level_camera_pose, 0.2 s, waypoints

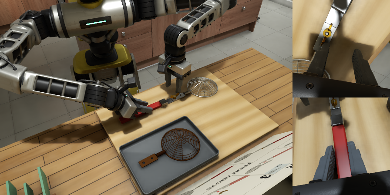R -28 576 560, 68 64 36, 48 -1 -88, 23. L 74 564 652, -1 100 0, -68 -1 73, 40. Base. Camera 1468, -3 69 73, 100 5 0
R493644390568564536548499412023 L519641413499600500432499573040 B500500500

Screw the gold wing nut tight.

R493645390567564536548499412000 L519641408499600500424499565040
